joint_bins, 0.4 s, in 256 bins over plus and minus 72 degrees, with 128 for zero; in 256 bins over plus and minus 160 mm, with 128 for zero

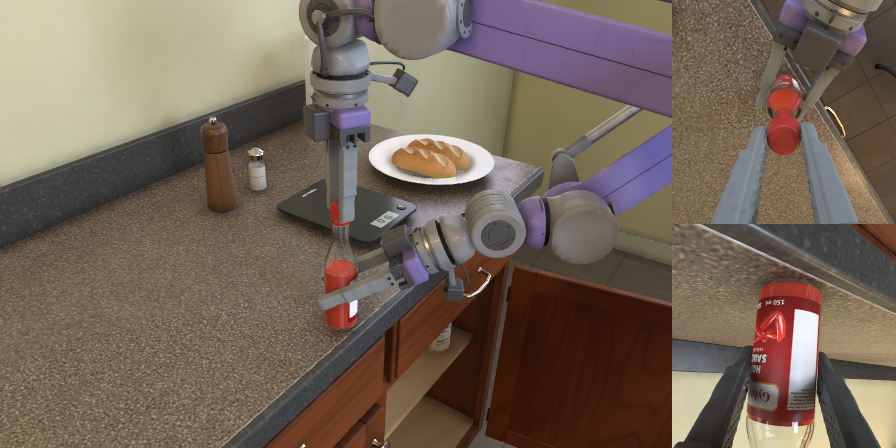R joints -33 39 128 0 24 -3, 630 249 966, 73 50 -46, -56 83 0, 46. L joints 6 38 77 1 85 56, 618 241 1096, 0 0 -100, -89 46 0, 27. Torso joints 326. Camera 209 784 1455, 53 -69 -49, -79 -61 0

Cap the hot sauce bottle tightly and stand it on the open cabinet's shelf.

128 128 128 128 128 128 113 128 128 128 128 128 43 0 128
